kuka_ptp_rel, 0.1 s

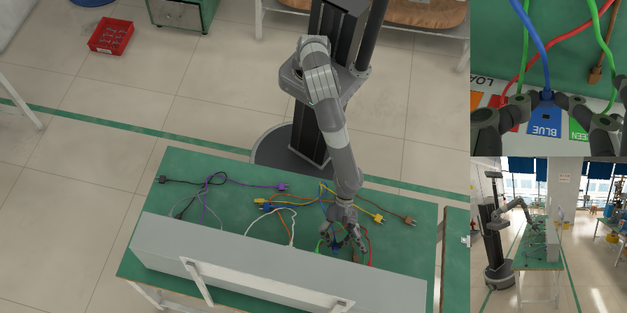R joints -33 52 22 112 -137 35 30, 501 459 868, 50 30 -81, -58 81 -6, 14, tips 0 -23 174, 30 95 176, 0 15 178, -30 102 174. Torso joints 843. Base. Camera 1091 554 2471, -35 -35 -87, -64 77 -5

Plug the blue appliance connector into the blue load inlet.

PTP_REL {A1 -0.75, A2 0.41, A3 -0.19, A4 -1.19, A5 1.58, A6 -0.32, A7 -1.07}
GRIP(0.0)
